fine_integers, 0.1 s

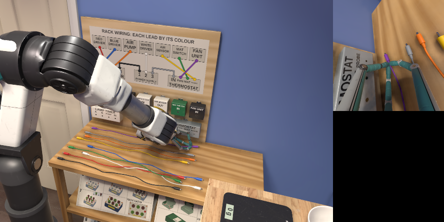R 643 -475 764, 36 -65 -67, -32 58 -74, 1, tips 0 -4 200, 9 4 200, -7 4 200. Base. Camera -521 -507 1629, 86 12 -50, 17 -99 4
64255,-47549,76385,-6757,26116,-11658,132,0,-373,20040,859,418,19982,-682,397,20041,0,0,0

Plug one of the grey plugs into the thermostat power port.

63367,-47482,77201,-6752,26118,-11663,0,0,80,19972,381,279,19937,-82,-3,19941,6,14,1
